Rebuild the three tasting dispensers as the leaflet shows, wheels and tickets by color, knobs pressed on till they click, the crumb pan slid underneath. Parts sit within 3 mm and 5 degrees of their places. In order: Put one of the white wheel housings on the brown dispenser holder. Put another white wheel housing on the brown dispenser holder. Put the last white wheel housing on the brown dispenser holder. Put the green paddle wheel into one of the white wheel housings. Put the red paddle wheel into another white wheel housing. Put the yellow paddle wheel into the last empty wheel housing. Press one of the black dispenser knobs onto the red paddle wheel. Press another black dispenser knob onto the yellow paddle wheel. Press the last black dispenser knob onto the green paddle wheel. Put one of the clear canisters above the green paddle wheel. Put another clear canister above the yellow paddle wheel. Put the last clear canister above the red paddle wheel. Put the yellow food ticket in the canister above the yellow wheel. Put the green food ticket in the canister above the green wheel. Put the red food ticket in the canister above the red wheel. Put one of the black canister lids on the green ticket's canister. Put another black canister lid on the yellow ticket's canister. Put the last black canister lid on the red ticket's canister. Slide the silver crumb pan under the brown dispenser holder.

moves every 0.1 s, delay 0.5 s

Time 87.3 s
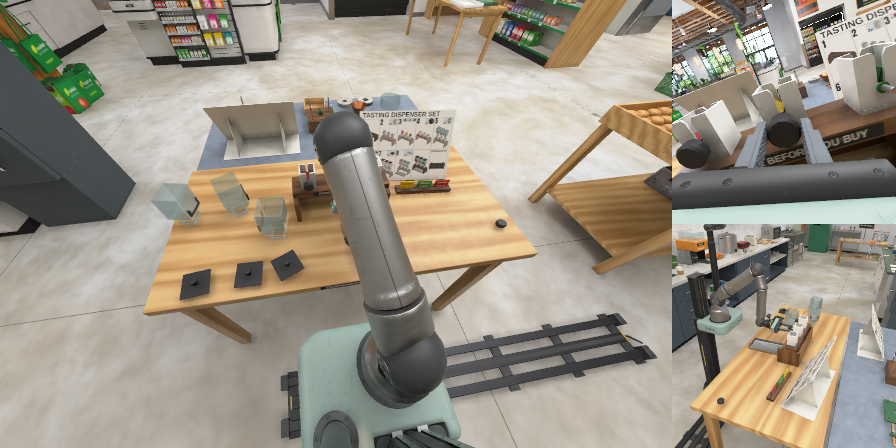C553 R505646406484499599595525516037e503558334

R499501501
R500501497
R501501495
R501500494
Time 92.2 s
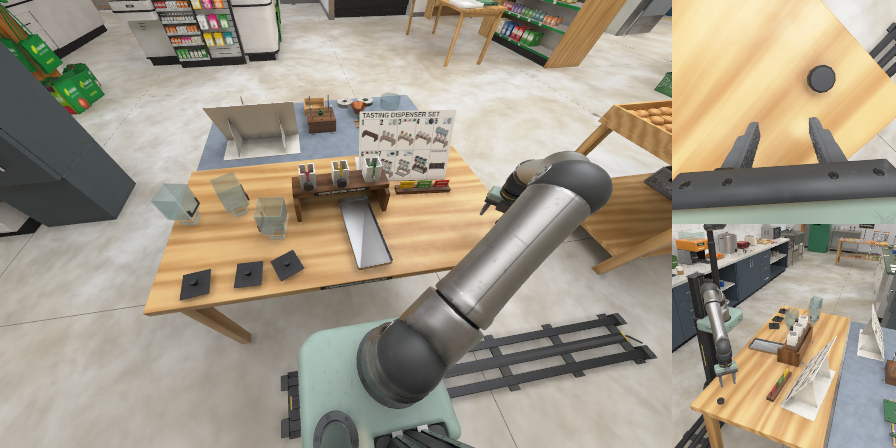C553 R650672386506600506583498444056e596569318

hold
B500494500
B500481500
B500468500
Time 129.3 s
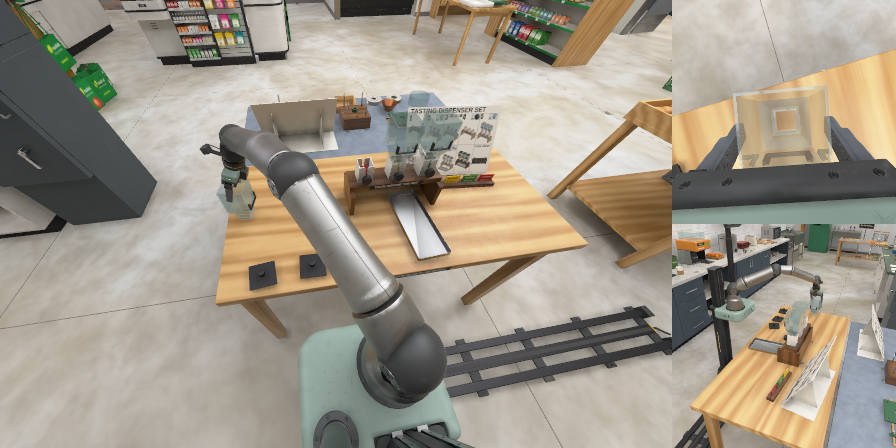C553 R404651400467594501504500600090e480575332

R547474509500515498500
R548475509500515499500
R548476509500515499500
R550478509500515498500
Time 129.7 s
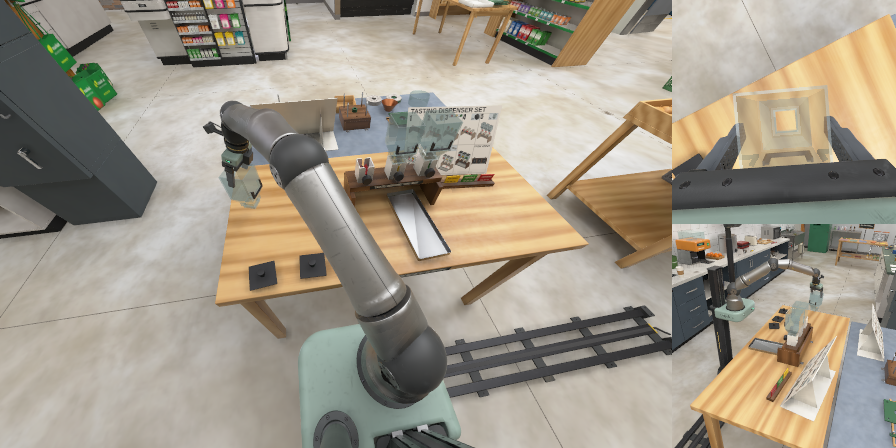C553 R415634403470595506522501597090e485562327

R550479509500515498500
R550480509500516499500
R550481509500515500500
R550481509501515500500
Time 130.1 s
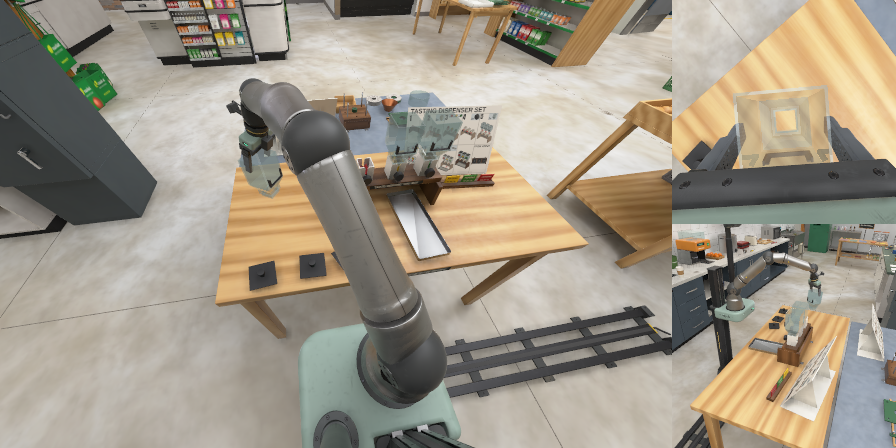C553 R436622407474596512544501590090e494551322

R551482509501515499500
R551483509501515499500
R551483510501515500500
R552483509502515501500
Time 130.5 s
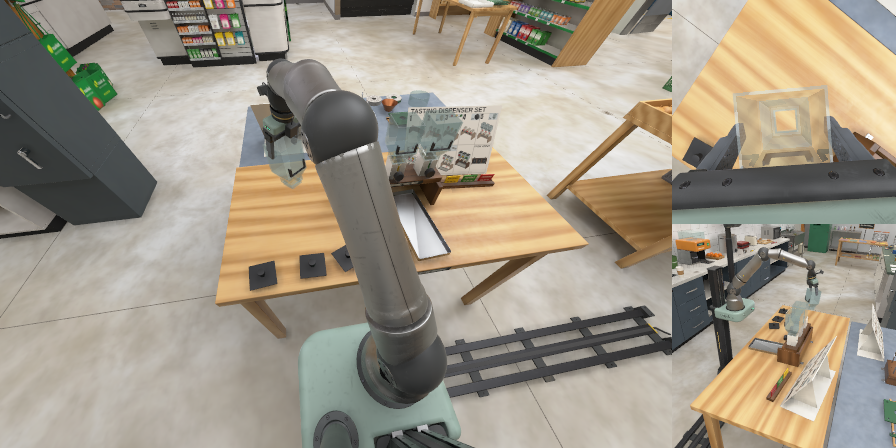C553 R458613411480596517565500576090e502543317

R552485509502515501500e511495496
R552486509502515501500
R551488510502515501500
R552490510502515501500
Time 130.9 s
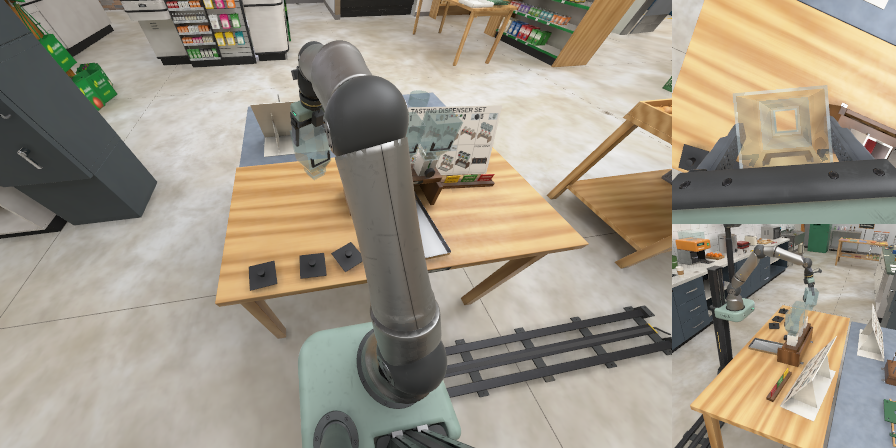C553 R478606415484596522579499562090e510538314

R548492508502514501500
R537499506502511501500
R523505504502507500500
R511505502501504500500
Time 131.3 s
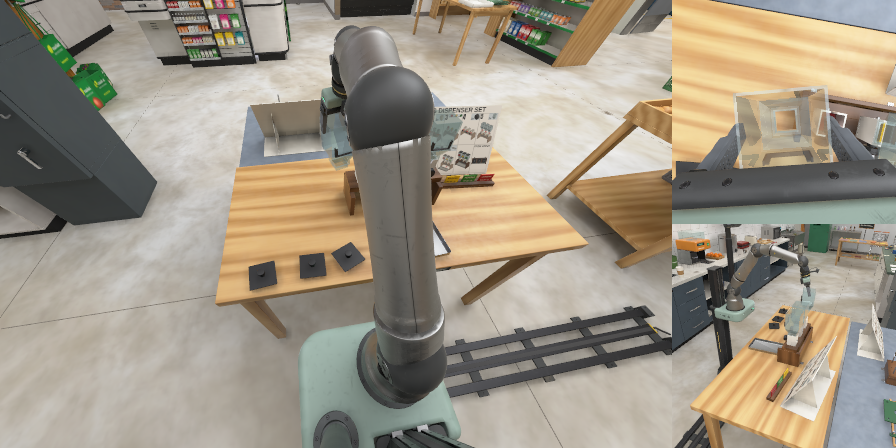C553 R504598420489595529592499539090e515536313

hold
hold
hold
R499505500
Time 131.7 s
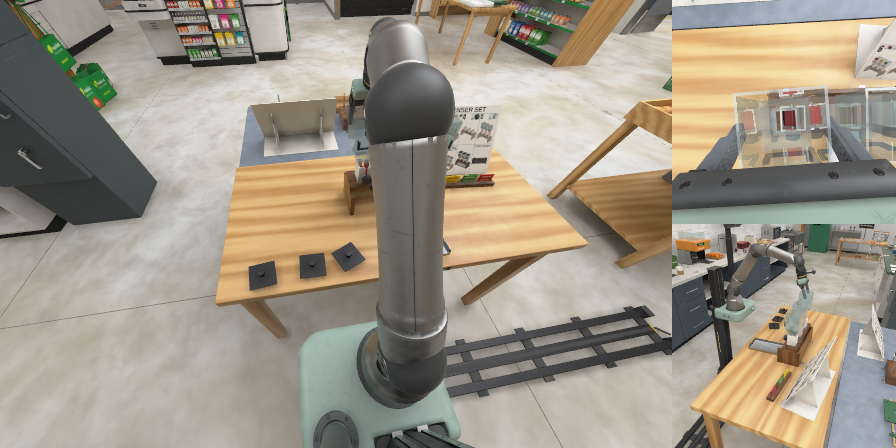C553 R524596423494594533598500520090e520535314

R499511499
R499515499500499500500
R500515500
R500510500
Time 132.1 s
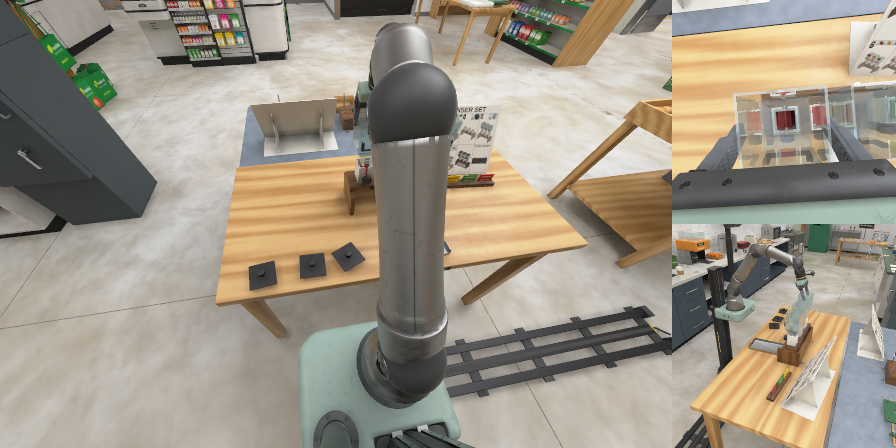C553 R527597424495594534599500516090e521535314

hold
hold
R500500500500500500510
hold
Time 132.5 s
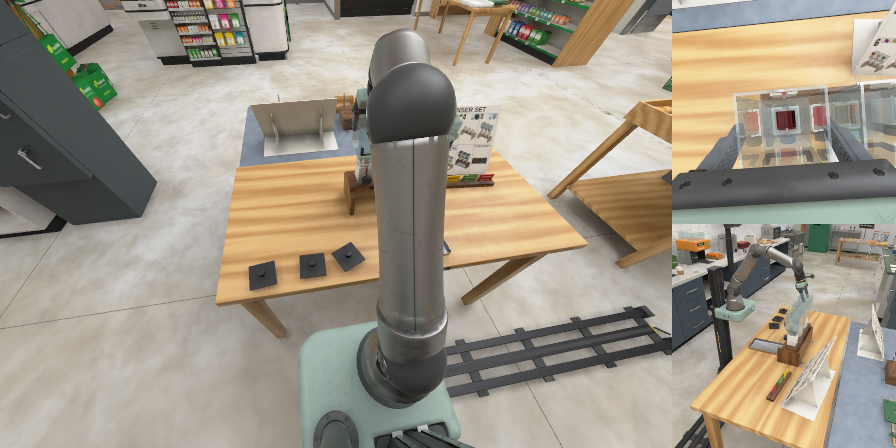C553 R527602424495594534599500517090e521536314

hold
hold
hold
hold
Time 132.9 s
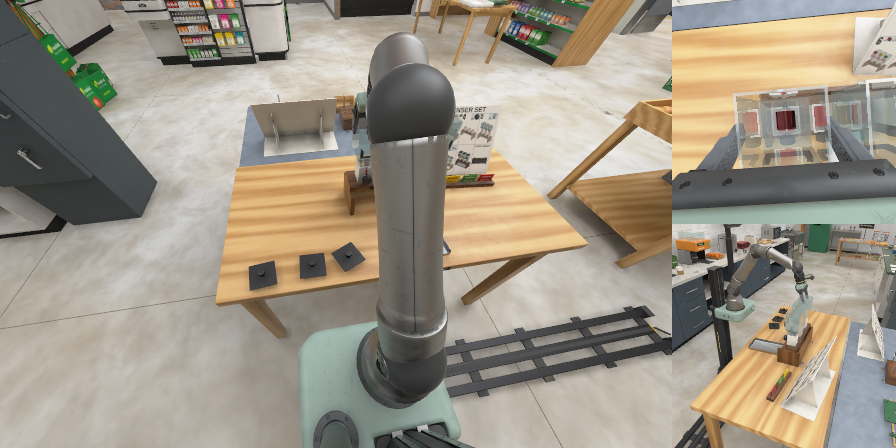C553 R526604424495594534599500517090e521536315

R500488500
R500475500
R501470496
R503474491499501500500
R507482479497501500500
R512493468496501500493
R516508462496501500500
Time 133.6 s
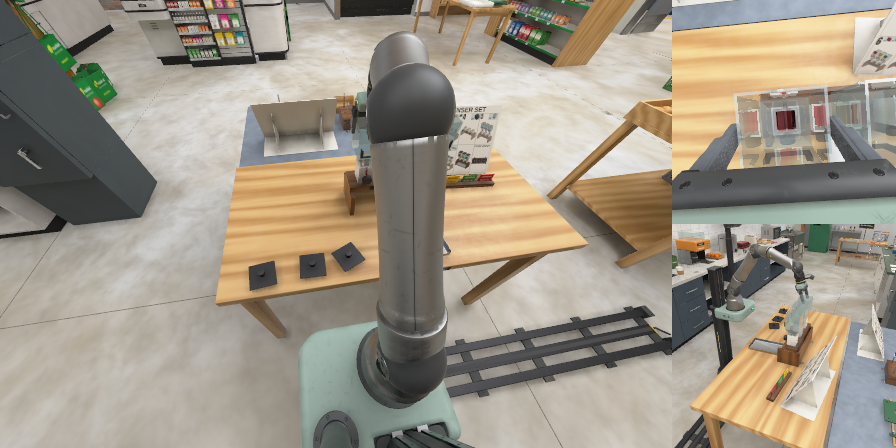C553 R526603424495594534599500517100e521536314

R519523460496501499489
R519534465495501499500
R518540470495501500492
R517545476495502500500
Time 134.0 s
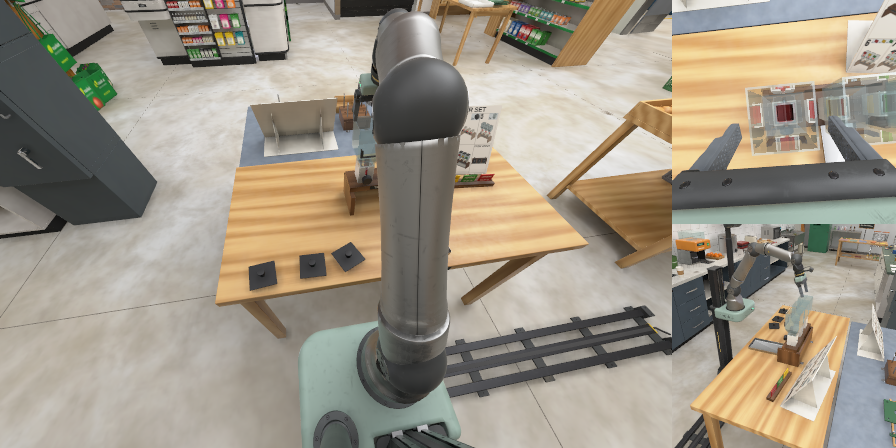C553 R527592421495594533599500516100e522533310

R516547481495502499493e498503507
R515549486495501499500
R514551489495501499500
R514551492495502499500
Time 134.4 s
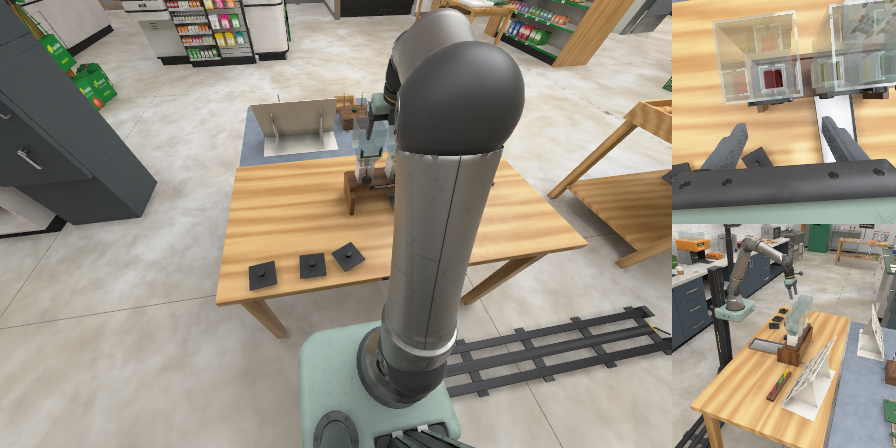C553 R535597404496596528599500515085e526527299

R512552495495502500500
R511552497495501500500
R510552498496501499500
R508551500496501499500
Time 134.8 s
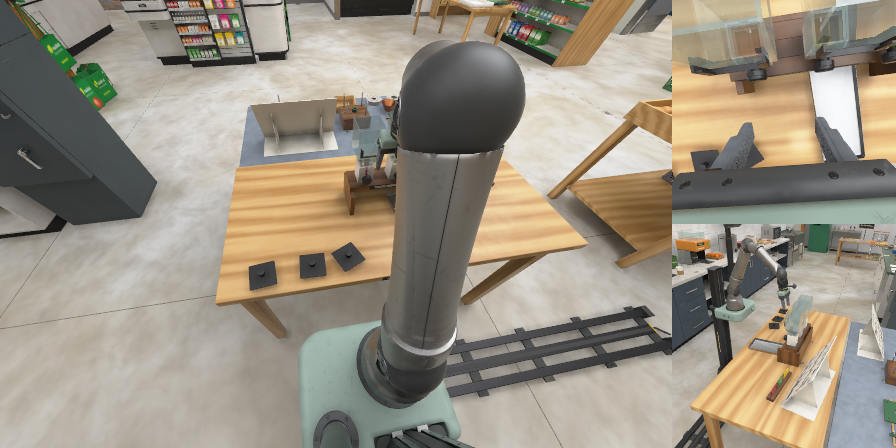C553 R543620394497598520599500512070e526528301

R506548500496502499500
R504537501497502500500
R502524500498501500500
R501511500
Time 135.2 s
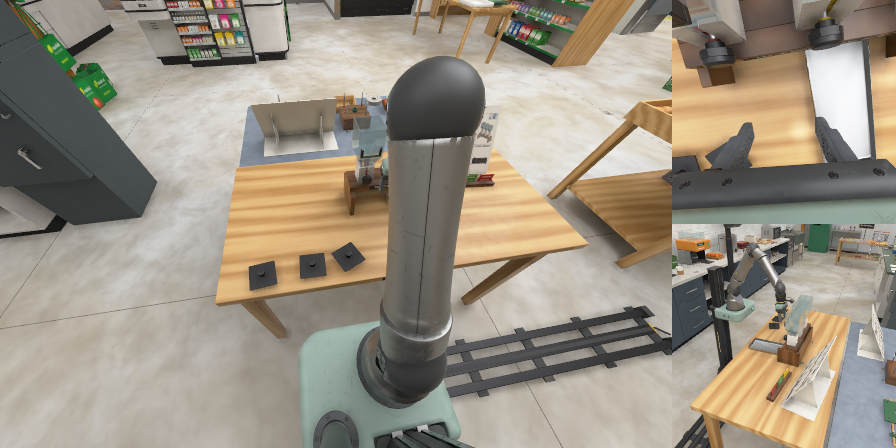C553 R549644391498599512599501510070e526534313

R500503500
hold
hold
B500497500
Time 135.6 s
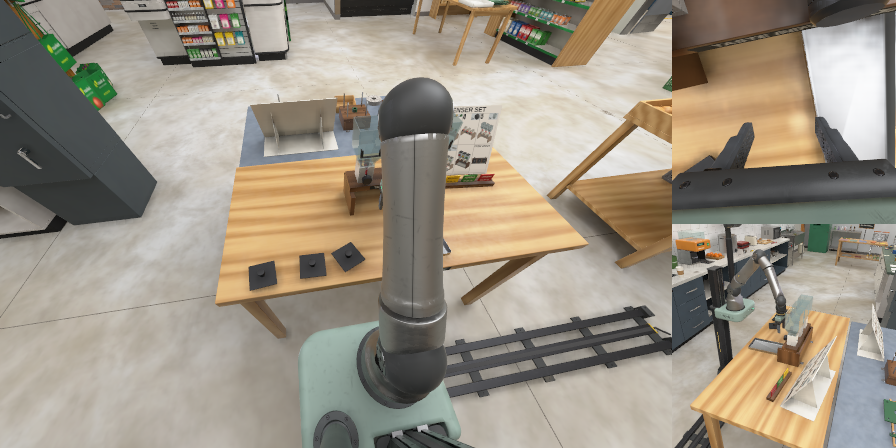C553 R552664391499600506600500508070e527544326

B500490500
B500479500
B500469500
B500459500
B500451499
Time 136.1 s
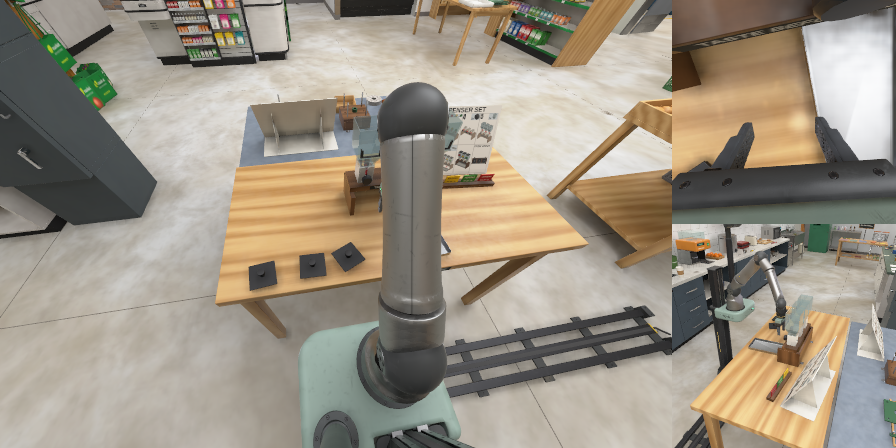C553 R552667391500600505600500507070e527545328

B500445499
B500440500
B501436500
B501435500
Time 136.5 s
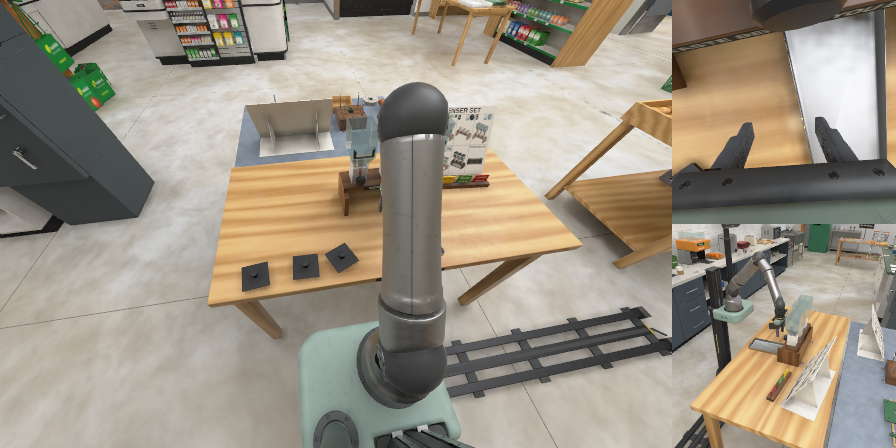C553 R552667391500600506600500507070e527545328

B500435499
B500437499
B500441500
B500446500
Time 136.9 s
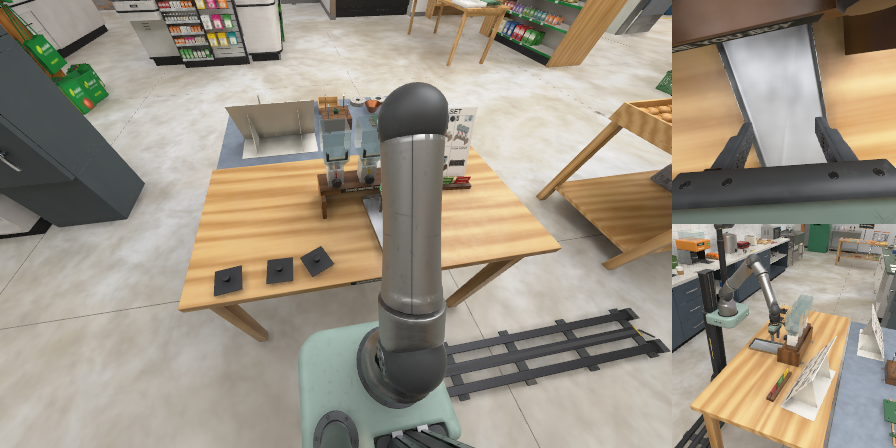C553 R552667391500600506600500507070e527545328

B501453500
B501462500
B500471500
B500481499
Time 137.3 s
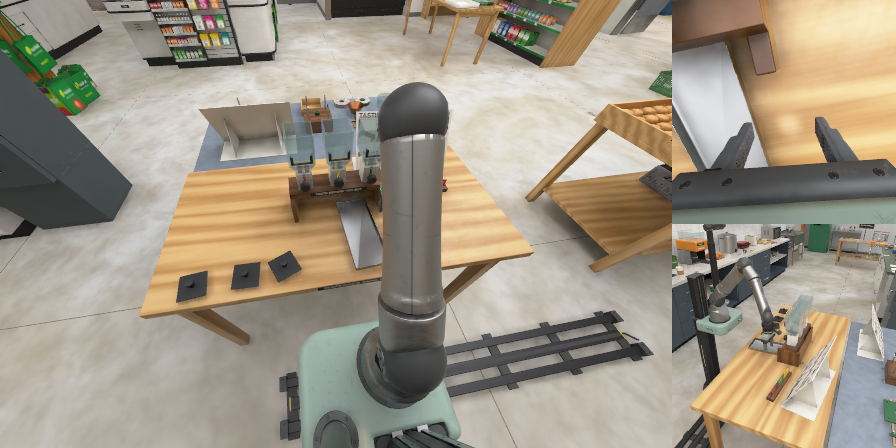C553 R552667391499600506600500507070e527545328

B500492499
hold
hold
hold
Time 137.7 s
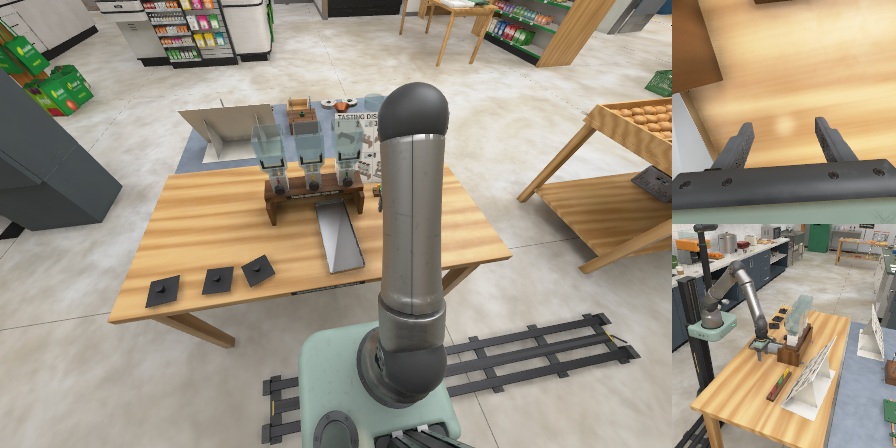C553 R552667391499600505600500507070e527545328

hold
hold
R499499511
R497498524
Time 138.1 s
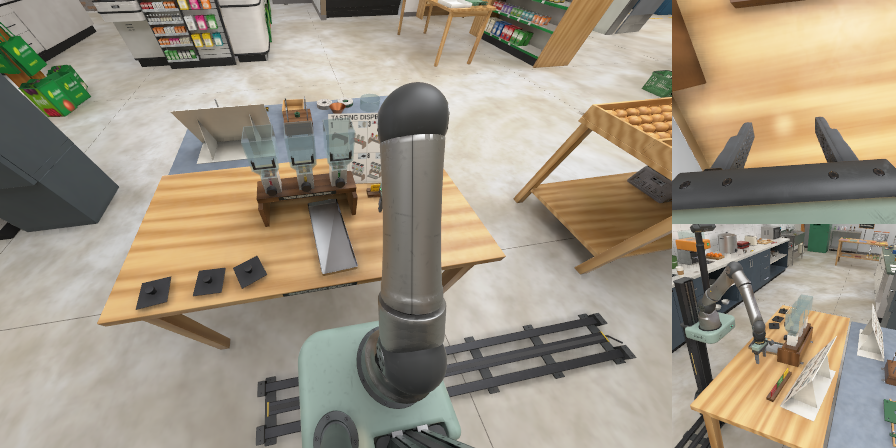C553 R552667391499600505600500507070e527545328

R495497537
R495495544
R495495547
R495495548
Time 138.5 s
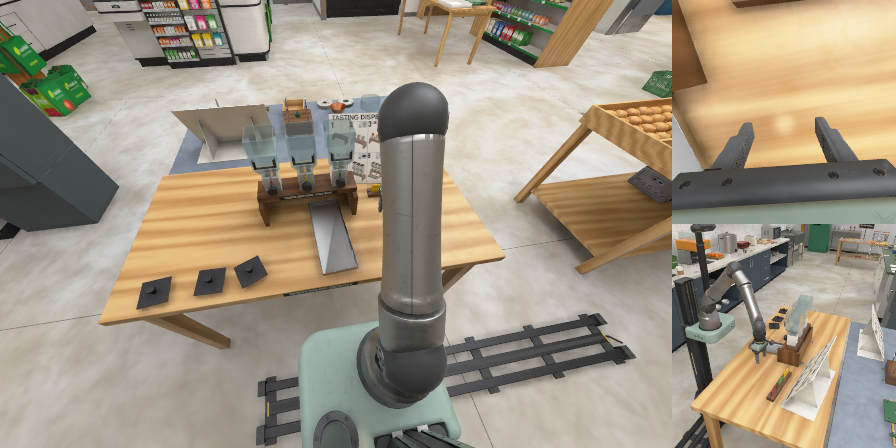C553 R552667392499600505600500507070e527545328

R494497547
R495501542
R496506530
R498509518
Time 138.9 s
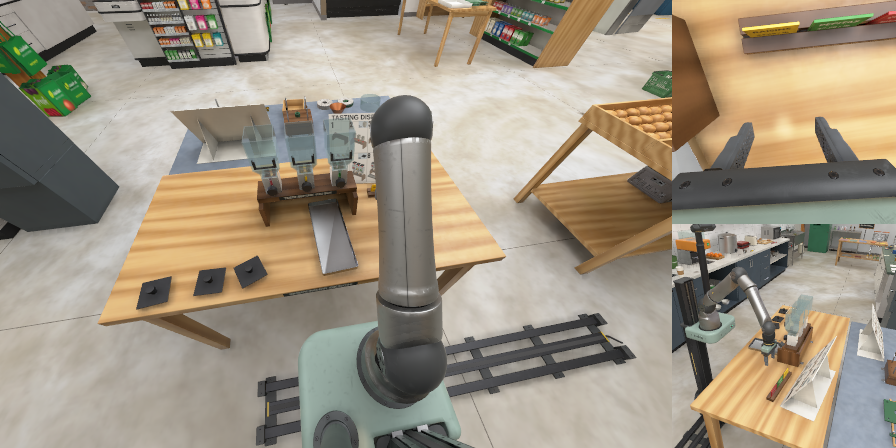C553 R550665409500600505600500507070e526552335

R499507508
hold
hold
hold
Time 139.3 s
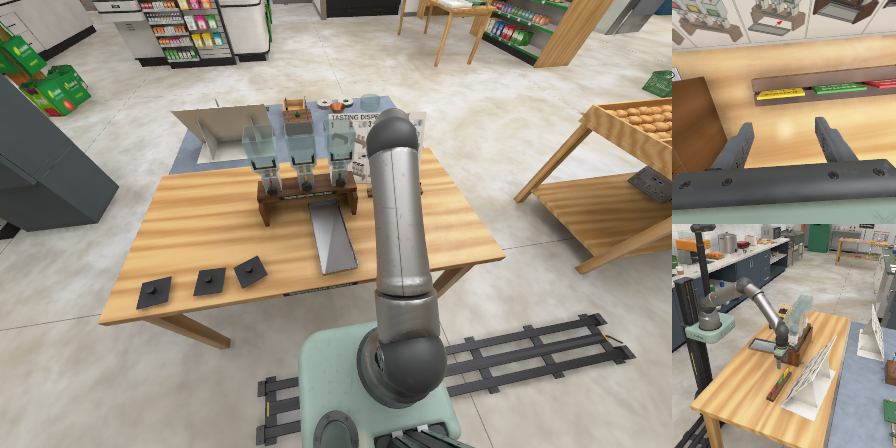C553 R547665428500600505600500507070e526566345

R500511501500499500500
R500521501
R500524501
R499519500
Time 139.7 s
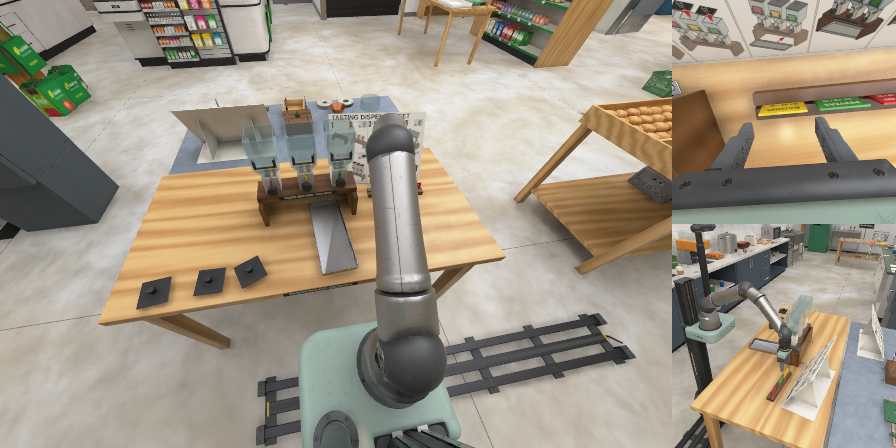C553 R547667431500600505600500507070e527571348

R500511500
hold
R500500499
R500500499500500500460
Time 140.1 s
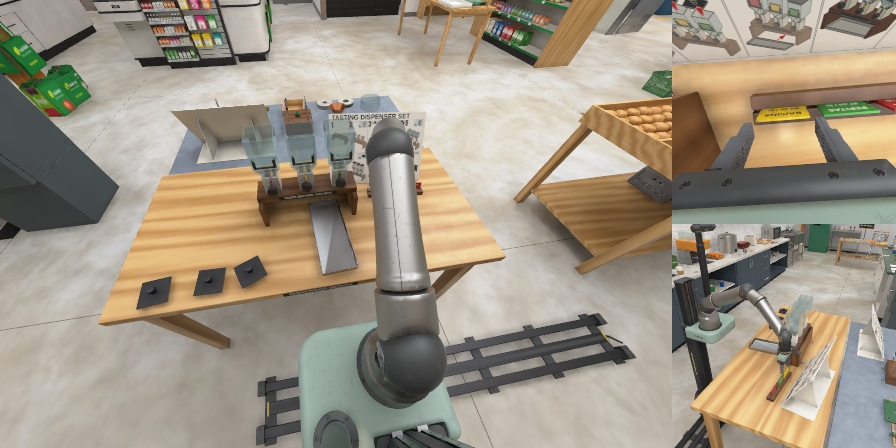C553 R547672431500600505600500508070e527573349

R500500500500500500460
R500500500500500500490
R500500500500500500490
R500500500500500500490
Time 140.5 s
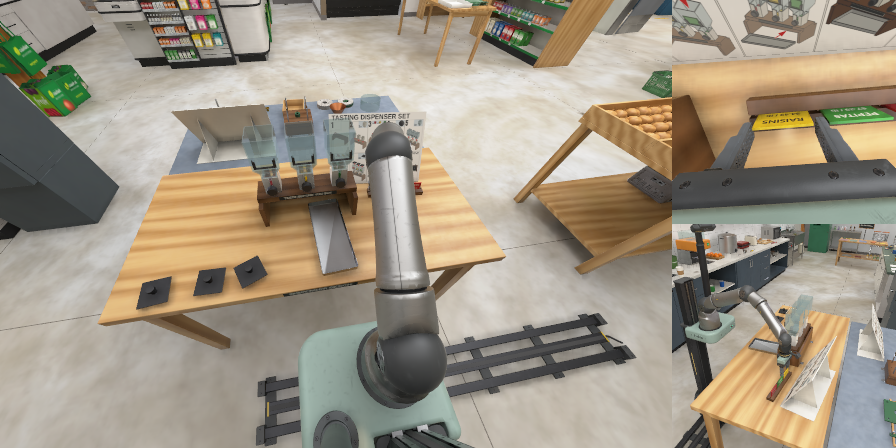C553 R547677431499600505600500508070e528576351

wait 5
R500490500
R499479497
R496473485e491475486
R493472473500499500500
R489471464
R488470460499499500500
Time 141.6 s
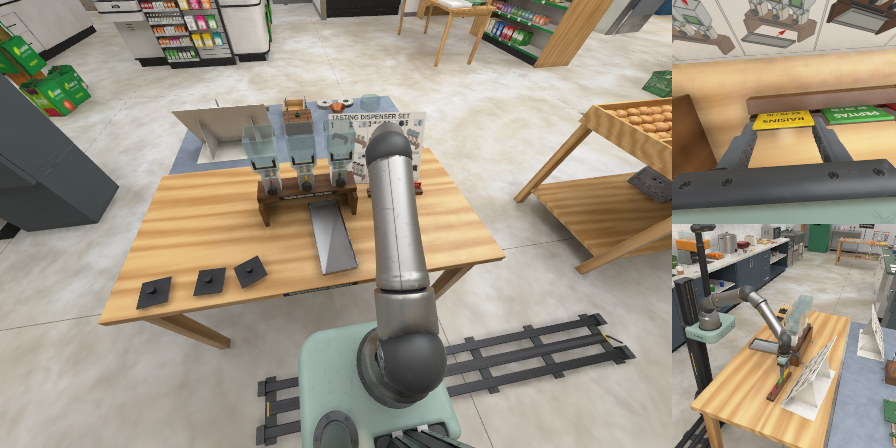C553 R547677431499600505600500508063e528576351

R485471458499499500500
R483471458
R482471459499499500500
R481471460
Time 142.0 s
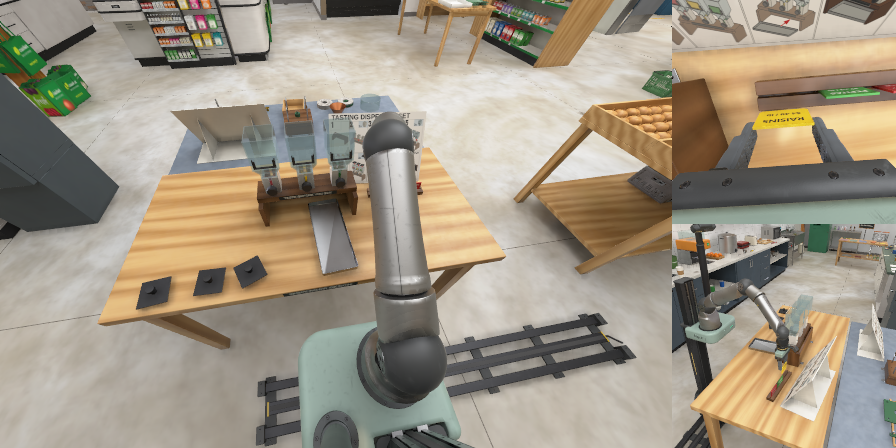C553 R545666425499600506600500509063e525565344

R479470461499499500500
R476469463
R475468466499499500500
R473467469
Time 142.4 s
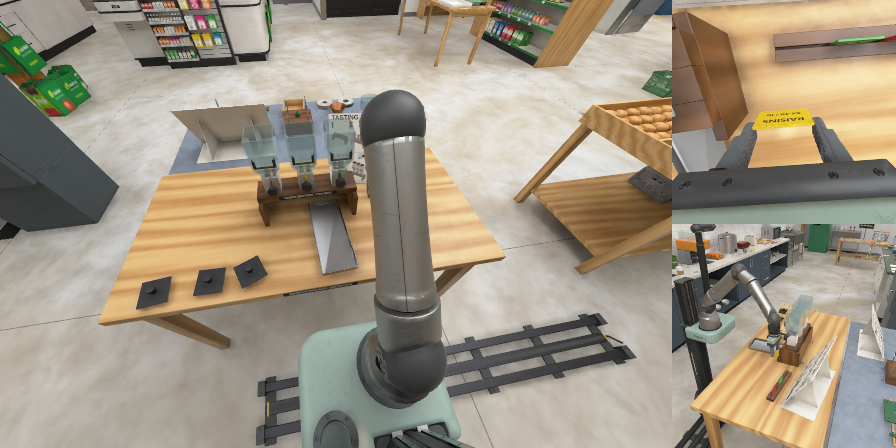C553 R539653407499600506600500510063e521547329

R470466472500499500500
R468465476500499500500
R466464481499499500500
R463464488499499500500
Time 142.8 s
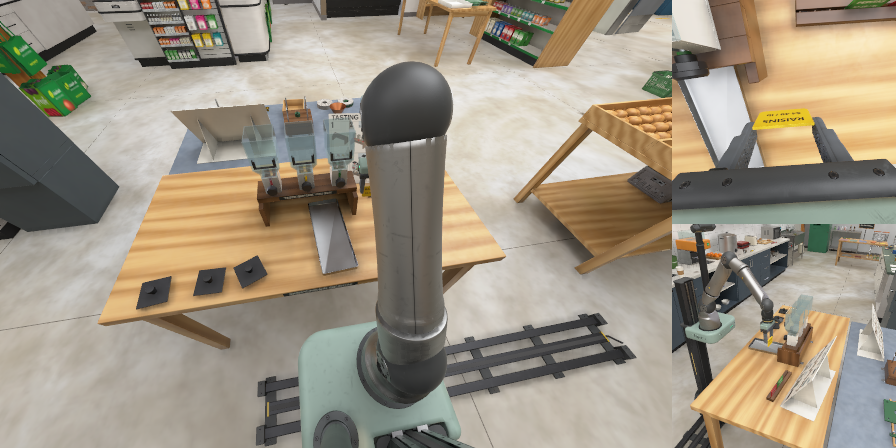C553 R529640389499600506599500511063e519533310

R460465495
R460466502500499500500
R460469511500498500500
R459472518
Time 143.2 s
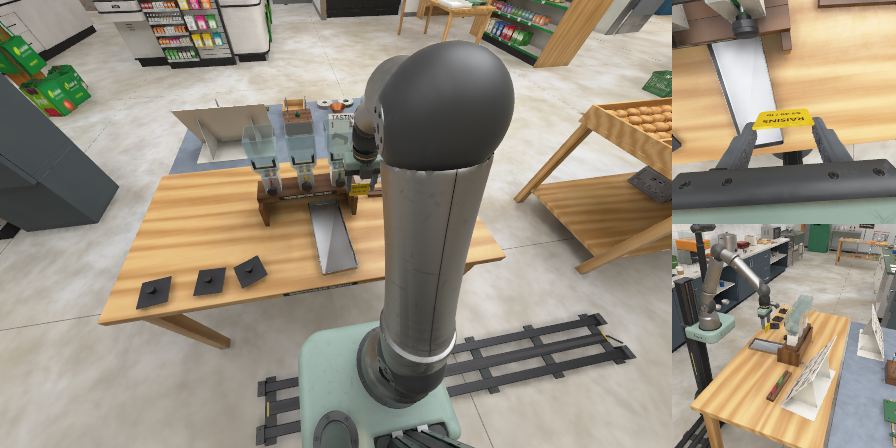C553 R517625377499600506599500513063e521525292

R460477526
R463482532500499500500
R467491538e471519534
R472499539500499501500e473522535
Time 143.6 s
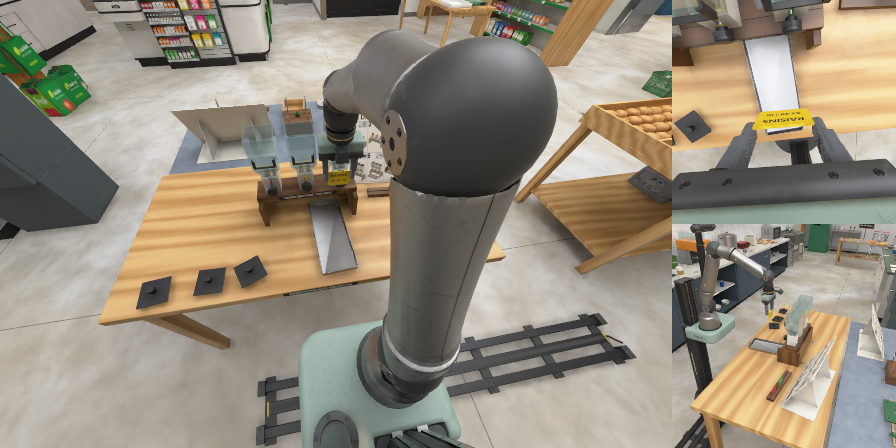C553 R500609374499600506599500514063e520524286

R482507531e482520528
R492510520501499500500
R497506509
hold
